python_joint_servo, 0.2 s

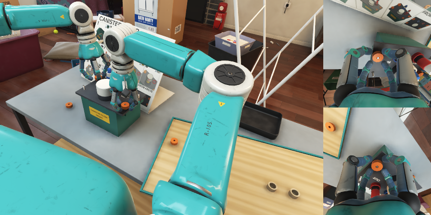R joints 104 30 -72 86 101 -94 2, 453 -12 137, 0 0 -100, 22 97 0, 34, tips 0 -23 123, 24 0 123, 0 24 123, -23 0 123. L joints 103 48 -83 73 -66 85 2, 558 159 141, -3 -16 -99, 72 -69 9, 34, tips 0 23 123, 23 0 123, 0 -24 123, -23 0 123. Torso joints 307. Base. Camera -12 -280 566, 74 23 -63, 35 -94 6
right.servo_j([1.813, 0.516, -1.252, 1.504, 1.762, -1.632, 0.031])
right.gripper.move(0.034)
right.move_thumb(0.000, -0.023, 0.123)
right.move_index(0.024, 0.000, 0.123)
right.move_middle(0.000, 0.024, 0.123)
right.move_ring(-0.023, 0.000, 0.123)
left.servo_j([1.804, 0.833, -1.452, 1.275, -1.158, 1.479, 0.026])
left.gripper.move(0.034)
left.move_thumb(0.000, 0.023, 0.123)
left.move_index(0.023, 0.000, 0.123)
left.move_middle(0.000, -0.024, 0.123)
left.move_ring(-0.023, 0.000, 0.123)
torso.move(0.307)
base.move(0.000, 0.000, 0.000)

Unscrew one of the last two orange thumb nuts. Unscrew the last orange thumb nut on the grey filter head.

right.servo_j([1.833, 0.528, -1.281, 1.507, 1.789, -1.603, 0.512])
right.move_middle(0.000, 0.023, 0.123)
right.move_ring(-0.024, 0.000, 0.123)
left.servo_j([1.773, 0.827, -1.394, 1.269, -1.192, 1.509, -0.443])
